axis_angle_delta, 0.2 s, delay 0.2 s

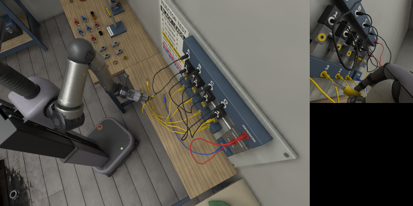R 392 -300 992, 50 -57 -65, -4 -77 64, 4, tips 13 27 105, 13 49 106, 6 38 52, -8 36 47. Base. Camera 174 -617 1819, 24 31 -92, 66 -75 -8

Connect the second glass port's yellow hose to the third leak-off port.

position: -2.7 -11.0 0.6; rotation: -0.87 -0.01 -0.49 15.3; gripper: 0.0; thumb: 0.1 0.9 -0.2; index: 0.1 -0.9 -0.3; middle: 0.0 0.0 0.1; ring: 0.0 0.0 0.0
base: 0.0 0.0 0.0
